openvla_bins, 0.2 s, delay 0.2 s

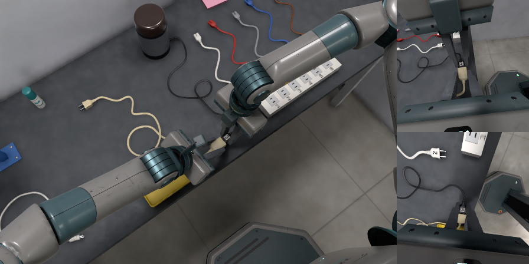R 83 10 943, -11 43 89, 64 72 -27, 21. L 45 39 929, 51 -14 85, 64 73 -26, 28. Camera 944, -1 -34 -94

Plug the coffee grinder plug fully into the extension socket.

130 130 127 128 136 149 2 128 128 128 128 128 128 1
